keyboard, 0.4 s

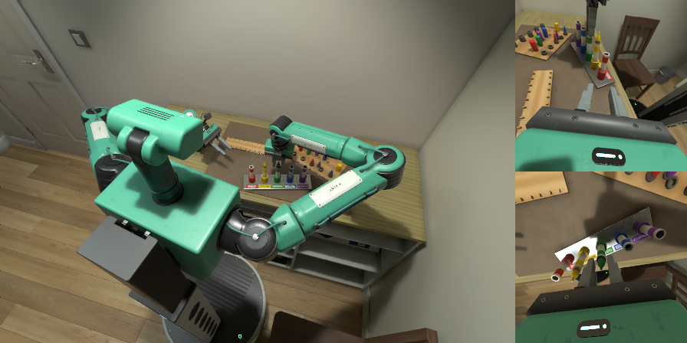R 76 900 708, 0 100 0, 96 0 -27, 24. L -151 909 794, 74 44 -51, -56 0 -83, 30. Base. Camera 1044, -1 80 60, 100 1 0

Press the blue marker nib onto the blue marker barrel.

R> d1 r14
